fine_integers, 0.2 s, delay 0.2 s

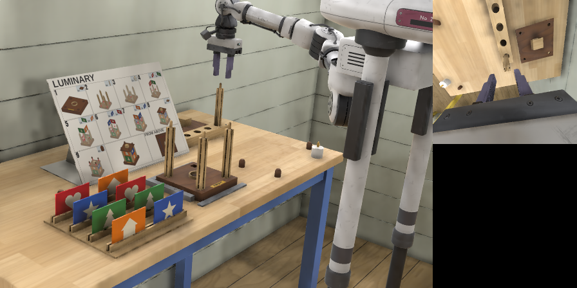R 844 -167 1059, -1 1 -100, 99 13 0, 40. Base. Camera -516 1288 1509, 64 -69 -33, -71 -70 7
84371,-16729,105862,-20669,-23477,-109,3972,0,0,0

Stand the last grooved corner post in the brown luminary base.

84754,-16850,104962,-20717,-23554,-135,3972,-7,2,-1
